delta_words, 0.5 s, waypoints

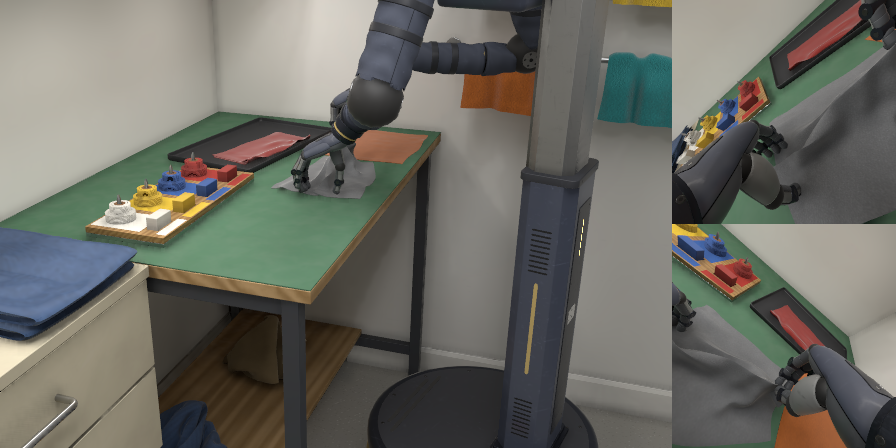R 27 521 1828, 0 100 0, -94 0 35, 0, tips 16 43 122, 21 56 124, 4 54 124, -12 52 122, -28 54 109. L -31 581 1639, -1 100 0, 94 1 -35, 54, tips 15 -13 124, 21 -82 125, 4 -82 125, -13 -83 122, -28 -85 110. Base. Camera 596, 0 38 93, 100 0 0

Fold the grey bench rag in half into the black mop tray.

R right 4 down 3 near 1 tipleft 1t500507497i499496499m500499500r500502500l500501500 L right 6 down 2 near 2 tipaway 0 open 21t500513500i500493500m500488500r500493500l500494499 B500500500
